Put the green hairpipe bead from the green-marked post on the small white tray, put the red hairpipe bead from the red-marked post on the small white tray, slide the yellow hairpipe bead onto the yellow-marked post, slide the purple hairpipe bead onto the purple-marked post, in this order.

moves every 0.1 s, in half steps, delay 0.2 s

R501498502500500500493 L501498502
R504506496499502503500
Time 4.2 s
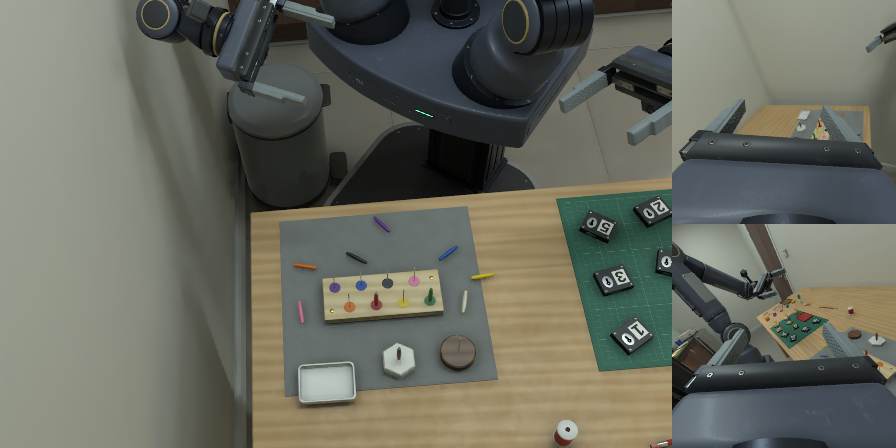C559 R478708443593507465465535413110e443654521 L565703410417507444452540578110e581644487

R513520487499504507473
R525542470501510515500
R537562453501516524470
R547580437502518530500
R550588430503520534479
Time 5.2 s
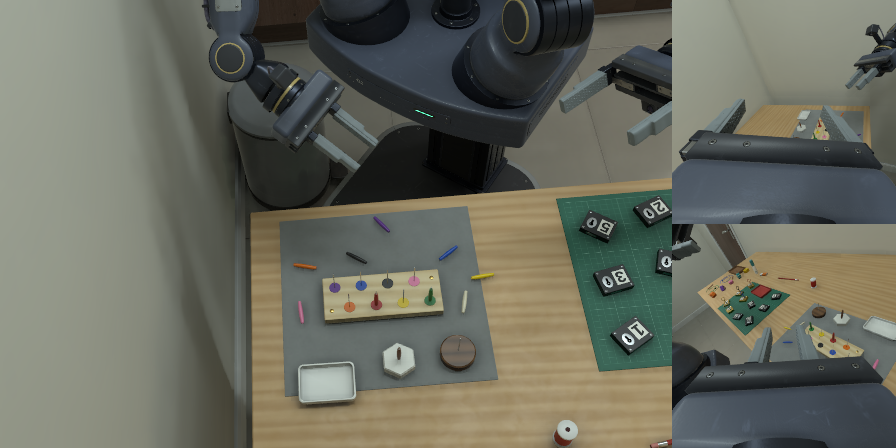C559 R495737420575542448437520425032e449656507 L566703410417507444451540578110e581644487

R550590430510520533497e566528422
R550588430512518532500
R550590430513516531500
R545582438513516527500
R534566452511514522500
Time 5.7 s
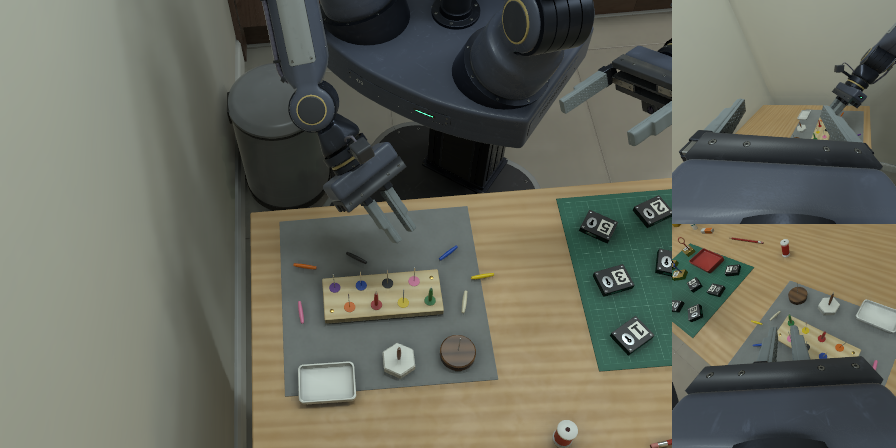C559 R508761401550566444422506438018e464663487 L566703410417507444451540578110e581644487

R523546466507508514500
R510524484
R502510495501502502500
hold
R501498502
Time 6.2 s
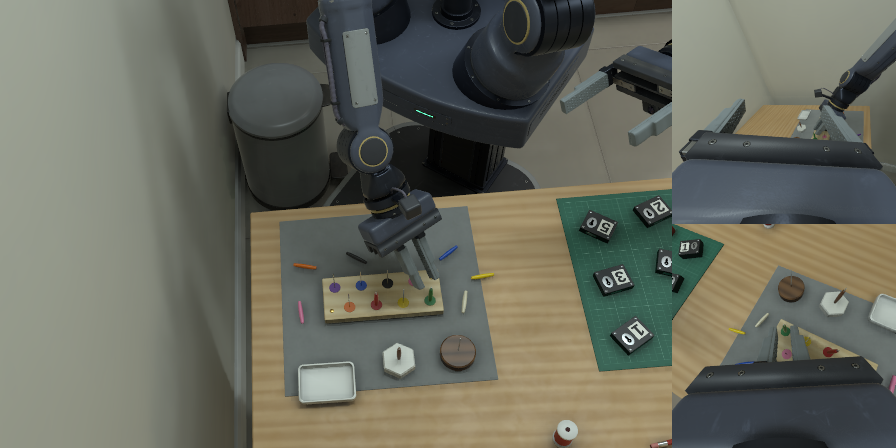C559 R515775391537575446417500444018e485672475 L566703410417507444451540578110e581644487

hold
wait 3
R500496504
R498496505
hold
hold
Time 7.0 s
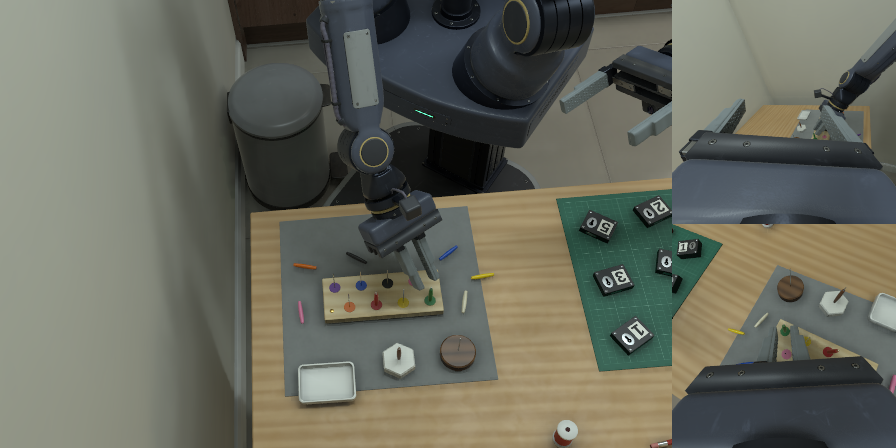C559 R515775391537576446417500444018e485672475 L566703410417507444451540578110e581644487

hold
R502506499500500500497
R504516498
R504526496
R504530494498502501500
R503522496
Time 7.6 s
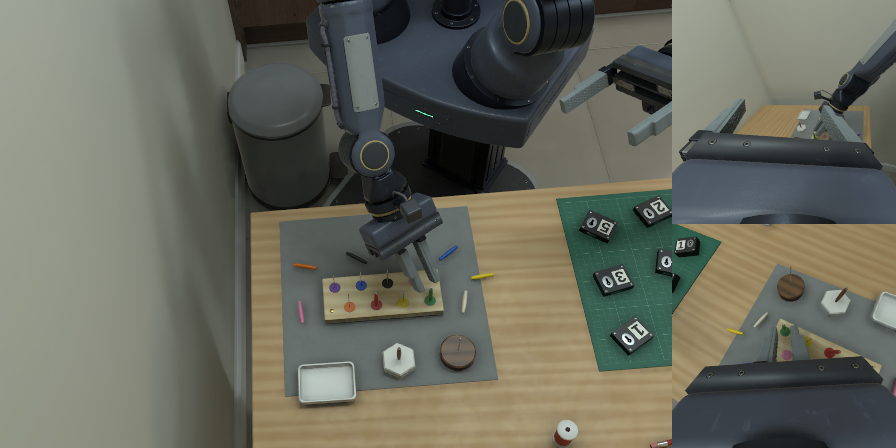C559 R515777391537576446417500444015e485673474 L566703410417507444451540578110e581644487

R502512499
R501504502
hold
R499498503500500500497
hold
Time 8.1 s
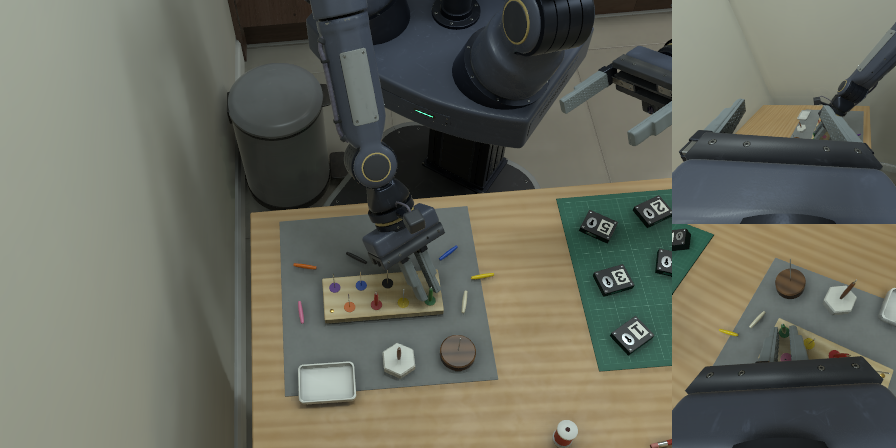C559 R516782390536576445417499445015e482677471 L566703410417507444451540578110e581644487

hold
hold
hold
R499500503500500500497
hold
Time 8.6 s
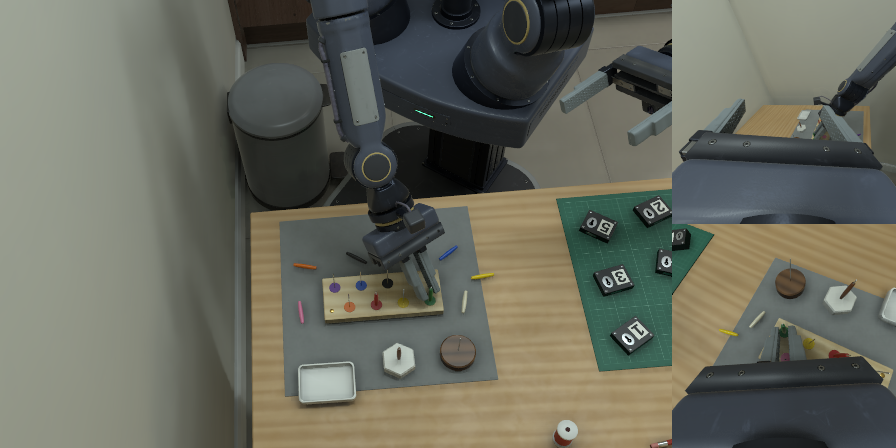C559 R516781390536576445417499445012e482677471 L566703410417507444451540578110e581644487

R499498503500500500497
hold
hold
hold
R499492503
R501482502500500500506
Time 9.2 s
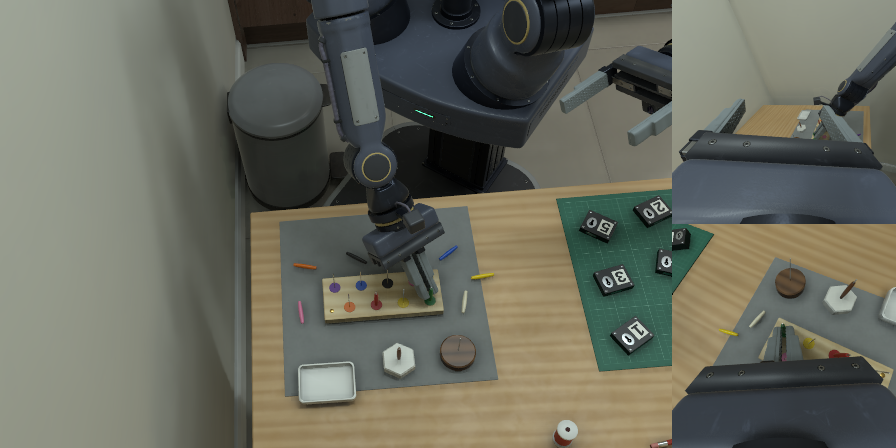C559 R516781390536576445417499445006e483677471 L566703410417507444451540578110e581644487

R501468502
R501458502
R499452503
R499450503
R499450503
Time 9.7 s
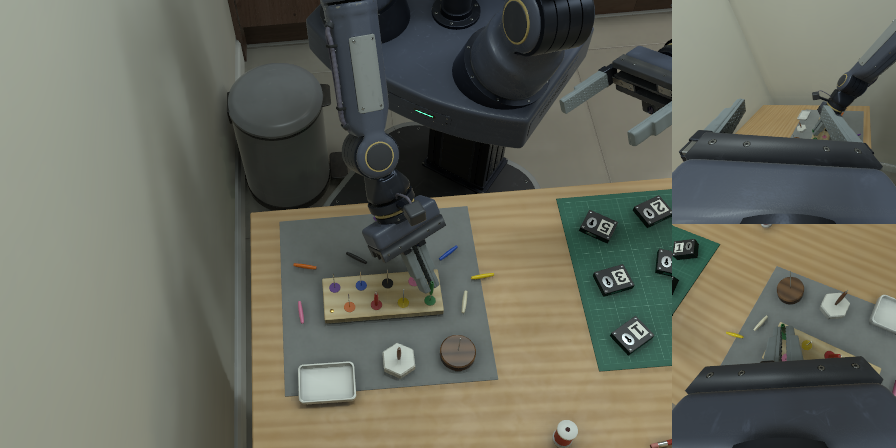C559 R516775390536576445417499445006e487674474 L566703410417507444451540578110e581644487

R498454501497496504500
R484468490488480517500
R469484478476464532500
R458498469467450545500
R454506465463444552500
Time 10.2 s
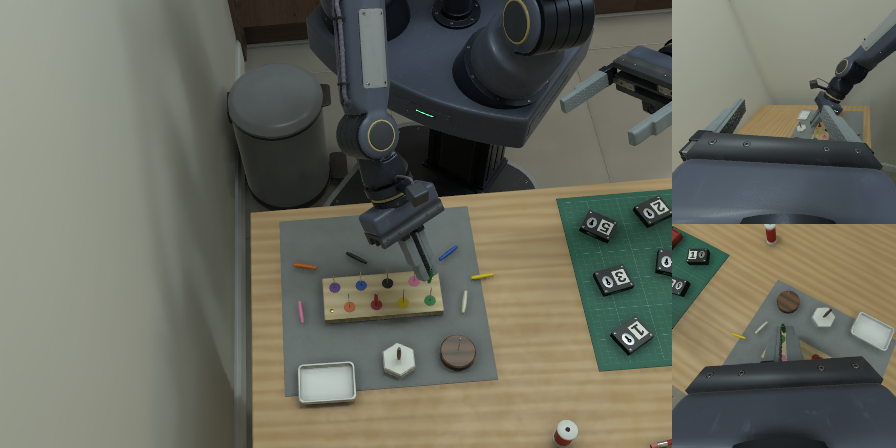C559 R514764388535576444423489437006e491668479 L566703410417507444451540578110e581644487

R450508462462440559500
R450510462465440560500
R451508464466442562500
R451510464468444562500
R452508466469444564500
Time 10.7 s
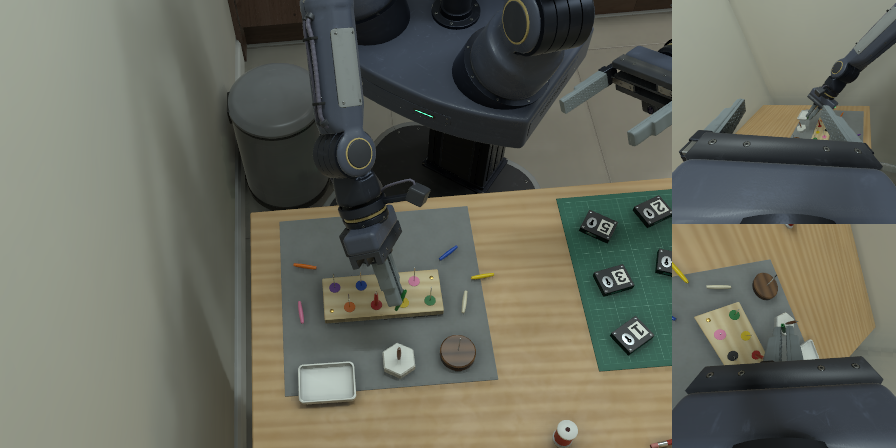C559 R502766378528573438480441422006e479672475 L566703410417507444451540578110e581644487

R452510466472442565500
R448510463473442567500
R451508464475446566500
R451508464474446569500
R453508463476446570500
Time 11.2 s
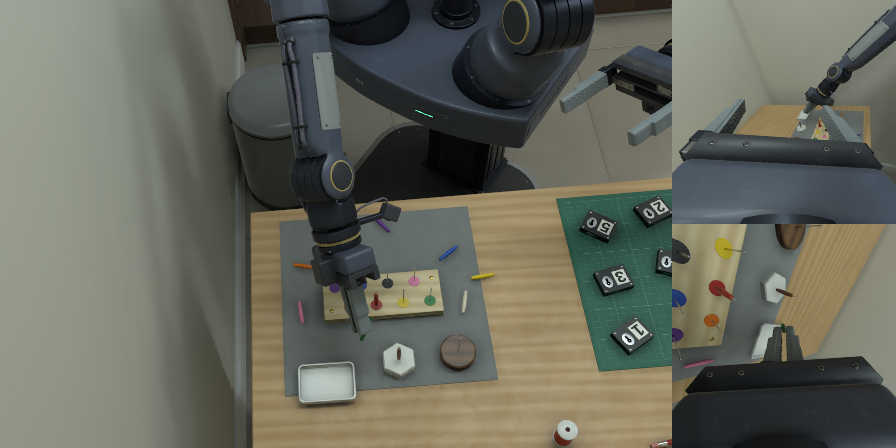C559 R489769368519570431555434448006e471679470 L566703410417507444451540578110e581644487

R451510464481448570500
R452512466484450571500
R457520472486456563500
R469528478489466550500
R480536487493480530500
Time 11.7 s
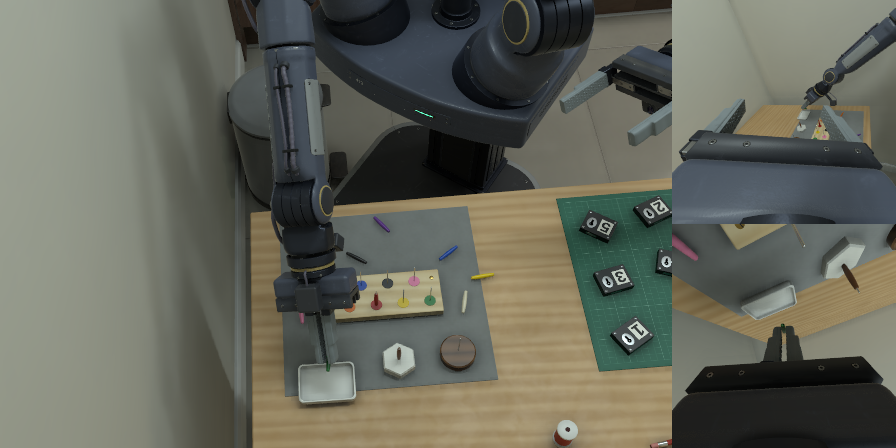C559 R476773358510567426598480495006e466687466 L566703410417507444451540578110e581644487

R491540495495490513500
R496530500
R499514503
R499502503
hold
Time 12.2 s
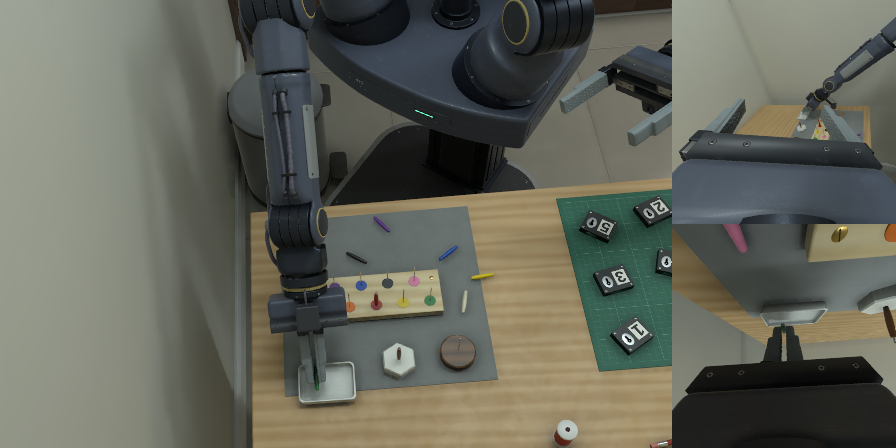C559 R473781356507565425600500509006e464696463 L566703410417507444451540578110e581644487

R499498503501500502500
R499498503
hold
hold
R499502503499502498500
